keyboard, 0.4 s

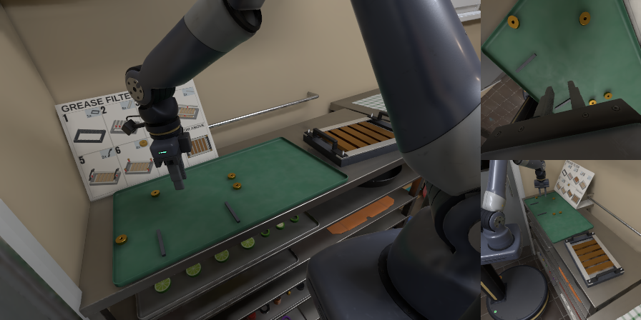R -176 305 431, 0 100 0, -9 0 100, 30. Base. Camera 417, -5 52 85, 99 10 0

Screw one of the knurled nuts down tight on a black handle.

> a80 s47 q14
